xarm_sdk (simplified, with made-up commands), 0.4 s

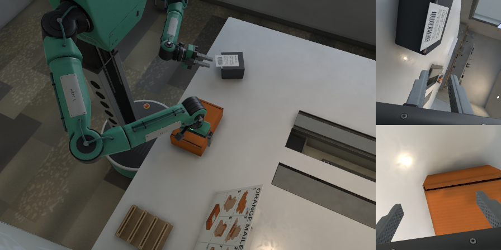R 563 -204 137, 3 1 -100, -100 -3 -3, 110. L 420 191 126, 88 37 -29, 22 22 95, 30. Base. Camera 843 -704 1218, -27 43 -86, 87 49 -3
right.set_servo_cartesian([563.1, -204.4, 137.4, -178.2, 0.6, -88.2])
right.set_gripper_position(850)
left.set_servo_cartesian([419.6, 190.8, 126.3, 106.8, 6.7, 114.6])
left.set_gripper_position(234)
base.move(0.0, 0.0, 0.0)

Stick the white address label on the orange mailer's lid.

right.set_servo_cartesian([563.2, -204.6, 137.3, -178.3, 0.6, -88.2])
left.set_servo_cartesian([392.0, 222.4, 137.6, 100.4, 1.7, 118.0])
base.move(0.0, 0.1, 0.0)
